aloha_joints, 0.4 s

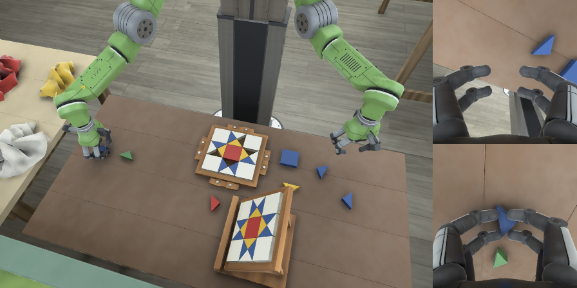R joints 25 26 13 36 153 90 -61, 531 -410 13, 0 0 -100, -99 -16 0, 11, tips 19 -16 130, 18 11 131, -18 11 131, -18 -12 131. L joints 40 -27 58 60 144 111 -143, 351 421 79, 0 0 -100, 39 -92 0, 39, tips 18 27 131, 18 -28 131, -18 -28 130, -18 28 131. Torso joints 847. Base. Camera 950 181 914, -51 -18 -84, -27 96 -4
[0.695, -0.465, 1.011, 1.054, 2.512, 1.945, -2.502, 0.31, 0.018, 0.027, 0.131, 0.018, -0.028, 0.131, -0.018, -0.028, 0.130, -0.018, 0.028, 0.131, 0.439, 0.460, 0.235, 0.623, 2.675, 1.568, -1.066, 0.09, 0.019, -0.016, 0.130, 0.018, 0.011, 0.131, -0.018, 0.011, 0.131, -0.018, -0.012, 0.131, 0.847, 0.000, 0.000, 0.000]

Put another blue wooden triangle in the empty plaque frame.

[0.695, -0.465, 1.011, 1.054, 2.512, 1.945, -2.503, 0.31, 0.018, 0.027, 0.131, 0.018, -0.028, 0.131, -0.018, -0.027, 0.130, -0.018, 0.028, 0.131, 0.351, 0.192, 0.471, 0.859, 2.558, 1.836, -1.060, 0.00, 0.019, -0.010, 0.127, 0.018, 0.000, 0.125, -0.018, 0.000, 0.125, -0.018, -0.001, 0.124, 0.847, 0.000, 0.000, 0.000]
